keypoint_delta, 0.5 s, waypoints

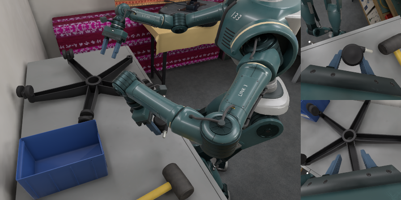R -199 512 916, -34 78 -52, -83 1 55, 59. L 29 565 511, 49 87 0, -17 10 -98, 50. Base. Camera 1436, 0 66 75, 100 0 0

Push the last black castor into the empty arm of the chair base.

R500501500 L534548579443496451495509406 B500500500
